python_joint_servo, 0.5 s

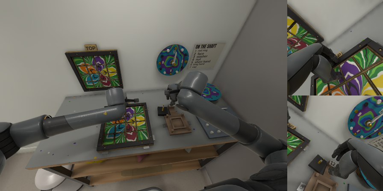R joints 11 58 -16 140 34 -91 57, 491 -243 128, 1 2 -100, 99 -13 0, 29, tips 17 24 123, 26 70 125, 6 70 124, -13 40 67. L joints 62 44 -76 111 32 -75 84, 574 8 42, 1 0 -100, -100 7 -1, 30, tips 16 -23 124, 26 -69 124, 6 -69 124, -13 -40 66. Torso joints 587. Base. Camera 130 -17 546, 71 -15 -69, -21 -98 0
right.servo_j([0.188, 1.015, -0.275, 2.437, 0.594, -1.589, 0.998])
right.gripper.move(0.029)
right.move_thumb(0.017, 0.024, 0.123)
right.move_index(0.026, 0.070, 0.125)
right.move_middle(0.006, 0.070, 0.124)
right.move_ring(-0.013, 0.040, 0.067)
left.servo_j([1.084, 0.762, -1.335, 1.933, 0.561, -1.303, 1.462])
left.gripper.move(0.030)
left.move_thumb(0.016, -0.023, 0.124)
left.move_index(0.026, -0.069, 0.124)
left.move_middle(0.006, -0.069, 0.124)
left.move_ring(-0.013, -0.040, 0.066)
torso.move(0.587)
base.move(0.000, 0.000, 0.000)

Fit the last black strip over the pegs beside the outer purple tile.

right.servo_j([0.184, 1.016, -0.271, 2.438, 0.595, -1.588, 0.996])
right.gripper.move(0.048)
right.move_thumb(0.017, 0.012, 0.123)
right.move_index(0.027, 0.081, 0.125)
right.move_middle(0.006, 0.082, 0.124)
right.move_ring(-0.013, 0.041, 0.067)
left.servo_j([1.091, 0.776, -1.320, 1.946, 0.590, -1.307, 1.438])
left.gripper.move(0.049)
left.move_thumb(0.016, -0.013, 0.124)
left.move_index(0.027, -0.084, 0.125)
left.move_middle(0.006, -0.084, 0.125)
left.move_ring(-0.013, -0.040, 0.067)
